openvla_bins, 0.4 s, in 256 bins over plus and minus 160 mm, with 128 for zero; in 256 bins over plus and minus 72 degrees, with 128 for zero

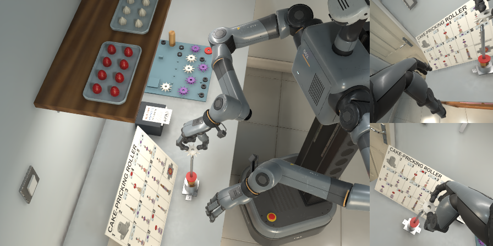R 26 90 1573, -1 74 67, -99 -10 10, 15, tips 17 24 108, 26 65 109, 6 44 65, -13 42 58. L 137 276 1488, -2 56 83, 96 -22 17, 96, tips 17 13 122, 29 -106 123, 6 -107 125, -18 -107 121. Base. Camera 2437, 1 -56 -83

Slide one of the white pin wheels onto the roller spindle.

127 141 136 128 129 131 29 128 128 128 128 128 128 128 128 128 128 128 128 128 128 128 128 128 128 255 128 128 128 128 128 128 128 128 128 128 128 128 128 128 128
